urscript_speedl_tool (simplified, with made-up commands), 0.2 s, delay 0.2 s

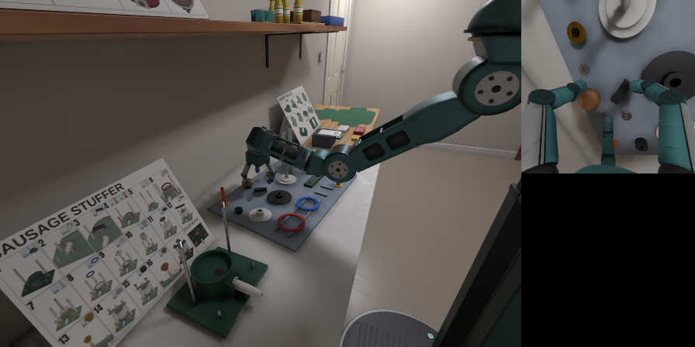R -31 492 882, -2 97 24, 8 24 -97, 74, tips 0 -45 153, 39 23 153, -39 23 153. Base. Camera 1414, -2 47 88, 100 5 0

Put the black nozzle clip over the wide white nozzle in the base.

speedl(in_tool([0.001, 0.013, 0.058, 0.00, 0.00, 0.00]), a=5)
rq_move(127)
set_thumb([0.000, 0.000, 0.000])
set_index([0.000, 0.000, 0.000])
set_middle([0.000, 0.000, 0.000])
set_base([0.000, 0.000, 0.00])
